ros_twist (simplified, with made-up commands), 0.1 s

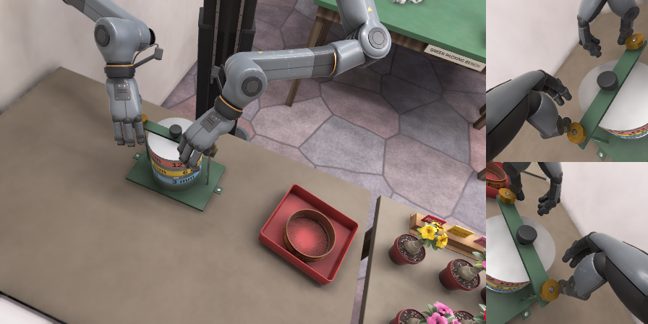R 485 -230 998, -1 -1 -100, 98 19 -1, 35, tips 15 27 122, 26 78 125, 6 78 125, -15 78 121. L 543 -71 1002, 0 -1 -100, -67 75 -1, 30, tips 7 -31 120, 26 -78 125, 6 -78 124, -15 -78 121. Base. Camera 1004 -64 1639, -56 13 -82, 2 99 14

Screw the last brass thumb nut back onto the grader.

right_twist: {linear: {x: -0.057, y: 0.067, z: 0.000}, angular: {x: 0.00, y: 0.00, z: 0.00}}
right_gripper: {position: 0.048}
right_thumb: {thumb_x: -0.004, thumb_y: -0.020, thumb_z: -0.002}
right_index: {index_x: 0.000, index_y: 0.000, index_z: 0.000}
right_middle: {middle_x: 0.000, middle_y: 0.000, middle_z: 0.000}
right_ring: {ring_x: 0.000, ring_y: 0.000, ring_z: 0.000}
left_twist: {linear: {x: 0.021, y: 0.092, z: 0.009}, angular: {x: 0.00, y: 0.00, z: 0.00}}
left_gripper: {position: 0.043}
left_thumb: {thumb_x: 0.018, thumb_y: 0.015, thumb_z: -0.005}
left_index: {index_x: 0.000, index_y: 0.000, index_z: 0.000}
left_middle: {middle_x: 0.000, middle_y: 0.000, middle_z: 0.000}
left_ring: {ring_x: 0.000, ring_y: 0.000, ring_z: 0.000}
cmd_vel: {linear: {x: -0.004, y: 0.000}, angular: {z: -0.03}}
